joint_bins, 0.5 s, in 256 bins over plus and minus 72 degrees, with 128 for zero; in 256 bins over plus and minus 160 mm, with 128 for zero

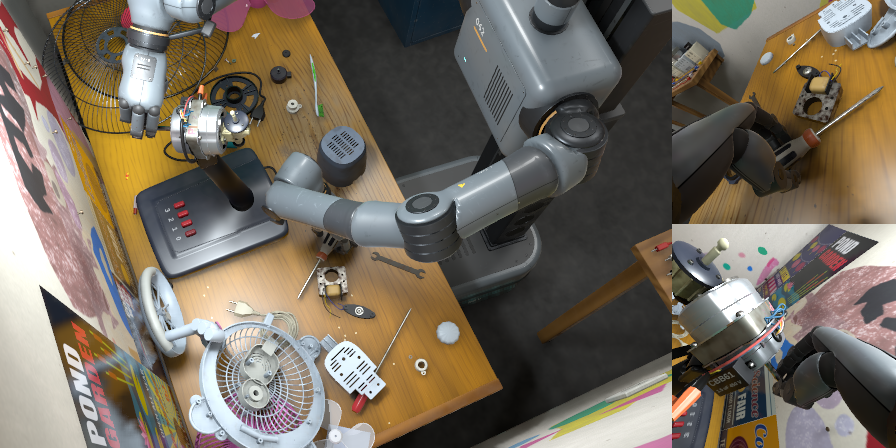R joints 87 39 -47 61 94 -65 -35, 755 -47 399, 30 11 -95, 34 91 22, 1, tips 17 37 123, 24 54 124, 6 54 124, -14 43 56. L joints 89 34 -113 77 -71 85 5, 468 107 19, 6 -7 -100, 67 -74 9, 40, tips 16 -19 123, 26 -75 125, 6 -75 125, -15 -76 121. Torso joints 592. Base. Camera 675 587 1384, -16 -35 -93, -94 33 4

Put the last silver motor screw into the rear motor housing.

128 128 128 128 128 128 128 1 128 128 128 128 128 128 128 128 128 128 128 128 128 128 128 128 128 128 128 73 128 123 129 127 133 128 128 134 128 129 134 128 128 128 128 128
